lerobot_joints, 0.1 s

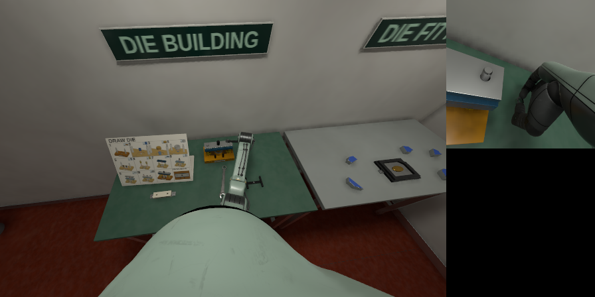R joints 19 25 77 -2 -65 3, 721 -201 41, 0 0 -100, 93 -36 0, 4, tips 22 39 128, 25 70 130, 8 53 78, -13 50 70. Torso joints 723. Base. Head -6 52. Camera 105 -8 846, 61 -6 -79, -10 -99 0
{"j1.pos": 18.5, "j2.pos": 25.1, "j3.pos": 77.1, "j4.pos": -2.0, "j5.pos": -65.4, "j6.pos": 3.0, "grip.pos": 3, "thumb_x.pos": 22.0, "thumb_y.pos": 38.8, "thumb_z.pos": 128.5, "index_x.pos": 24.5, "index_y.pos": 70.1, "index_z.pos": 130.4, "middle_x.pos": 8.4, "middle_y.pos": 52.9, "middle_z.pos": 78.1, "ring_x.pos": -13.4, "ring_y.pos": 50.3, "ring_z.pos": 69.6, "t1.pos": 722.7, "forward.pos": 0.0, "left.pos": 0.0, "turn_left.pos": 0.0, "pan.pos": -5.8, "tilt.pos": 52.1}

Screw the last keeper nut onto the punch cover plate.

{"j1.pos": 18.8, "j2.pos": 25.5, "j3.pos": 81.6, "j4.pos": 3.7, "j5.pos": -70.7, "j6.pos": -6.2, "grip.pos": 0, "thumb_x.pos": 22.4, "thumb_y.pos": 42.4, "thumb_z.pos": 127.2, "index_x.pos": 25.2, "index_y.pos": 66.2, "index_z.pos": 128.6, "middle_x.pos": 8.4, "middle_y.pos": 52.9, "middle_z.pos": 78.1, "ring_x.pos": -13.4, "ring_y.pos": 50.4, "ring_z.pos": 69.5, "t1.pos": 722.7, "forward.pos": 0.0, "left.pos": 0.0, "turn_left.pos": 0.0, "pan.pos": -5.8, "tilt.pos": 52.1}
